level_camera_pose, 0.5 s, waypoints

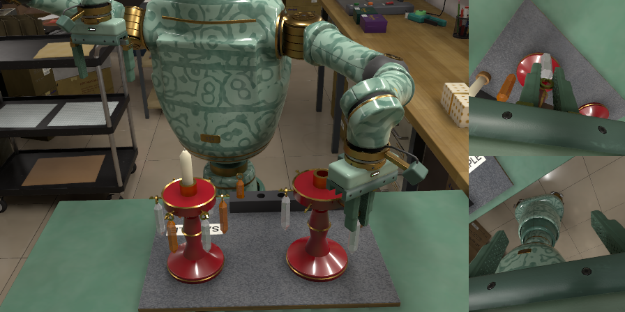R -299 348 996, 0 100 0, -96 0 29, 110. L 192 494 631, 0 100 1, -86 0 -51, 16. Base. Camera 670, -2 50 87, 100 3 0
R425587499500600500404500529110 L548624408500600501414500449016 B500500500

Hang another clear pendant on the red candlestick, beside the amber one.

L546624411500600500414500449009
